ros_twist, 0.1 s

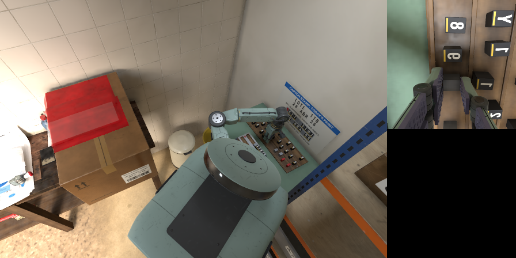R 698 10 33, 0 0 -100, 90 -43 0, 21. Base. Camera -184 -56 1209, 45 35 -82, 62 -79 0

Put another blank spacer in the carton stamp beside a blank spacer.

twist: {linear: {x: 0.000, y: 0.000, z: 0.110}, angular: {x: 0.00, y: 0.00, z: 0.00}}
gripper: {position: 0.017}
cmd_vel: {linear: {x: 0.000, y: 0.000}, angular: {z: 0.00}}
